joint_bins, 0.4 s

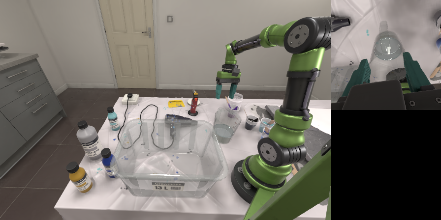R joints 31 11 -5 101 -27 95 -26, 280 -193 209, -15 14 -98, -64 -77 -1, 60. Camera 44 440 562, 59 -55 -59, -68 -73 0

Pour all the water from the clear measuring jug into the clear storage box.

127 132 128 138 135 112 139 163
